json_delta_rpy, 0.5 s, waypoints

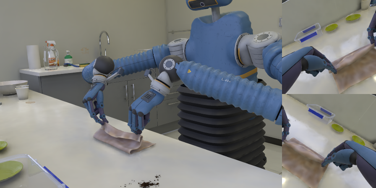R 681 -50 65, -11 34 -93, 99 10 -8, 0, tips 17 35 144, 16 51 142, 6 37 68, -9 36 58. L 662 140 63, -4 -34 -94, -99 -10 8, 0, tips 16 -32 144, 16 -43 140, 6 -37 69, -9 -36 58. Camera 1171 830 344, -60 -78 -18, -79 61 -5

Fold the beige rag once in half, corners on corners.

{"right": {"position": {"x": -29.8, "y": -2.0, "z": -31.7}, "rotation": {"roll": -0.9, "pitch": 5.3, "yaw": -2.8}, "thumb": {"thumb_x": 1.0, "thumb_y": 31.0, "thumb_z": -6.0}, "index": {"index_x": 4.0, "index_y": -26.5, "index_z": -15.0}, "middle": {"middle_x": 0.8, "middle_y": 0.1, "middle_z": -1.1}, "ring": {"ring_x": 0.0, "ring_y": -0.5, "ring_z": 1.5}}, "left": {"position": {"x": -20.4, "y": -1.9, "z": -30.5}, "rotation": {"roll": -1.0, "pitch": 5.4, "yaw": -2.7}, "thumb": {"thumb_x": 1.5, "thumb_y": -30.5, "thumb_z": -5.0}, "index": {"index_x": 4.0, "index_y": 22.0, "index_z": -13.0}, "middle": {"middle_x": 0.1, "middle_y": 0.5, "middle_z": -1.3}, "ring": {"ring_x": 0.0, "ring_y": 0.5, "ring_z": 1.5}}}
